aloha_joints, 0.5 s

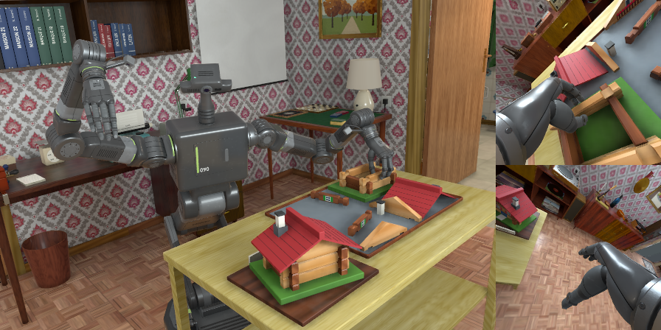R joints 139 60 -66 87 -91 115 -153, 432 -373 1208, 0 0 -100, 100 0 0, 96, tips 15 -12 123, 21 106 124, 4 106 125, -13 107 122, -28 104 102. L joints -7 63 54 110 67 -95 8, 368 562 881, -5 -1 -100, -97 -23 5, 28, tips 15 -25 124, 23 -68 126, 6 -68 125, -10 -42 59, -22 -41 52. Torso joints 163. Base. Camera 1613 -444 1445, -89 34 -31, 38 92 -7
[-0.120, 1.092, 0.947, 1.924, 1.164, -1.661, 0.131, 0.29, 0.015, -0.025, 0.124, 0.023, -0.068, 0.126, 0.006, -0.068, 0.125, -0.010, -0.042, 0.059, -0.022, -0.041, 0.052, 2.432, 1.042, -1.153, 1.520, -1.583, 2.010, -2.663, 1.00, 0.015, -0.012, 0.123, 0.021, 0.106, 0.124, 0.004, 0.106, 0.125, -0.013, 0.107, 0.122, -0.028, 0.104, 0.102, 0.163, 0.000, 0.000, 0.000]

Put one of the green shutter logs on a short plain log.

[-0.100, 1.163, 0.996, 1.930, 1.298, -1.712, 0.086, 0.32, 0.015, -0.024, 0.124, 0.023, -0.069, 0.126, 0.006, -0.069, 0.125, -0.010, -0.041, 0.065, -0.021, -0.039, 0.060, 2.431, 1.042, -1.153, 1.521, -1.582, 2.010, -2.663, 1.00, 0.015, -0.012, 0.123, 0.021, 0.106, 0.124, 0.004, 0.106, 0.125, -0.013, 0.107, 0.122, -0.028, 0.104, 0.102, 0.163, 0.000, 0.000, 0.000]
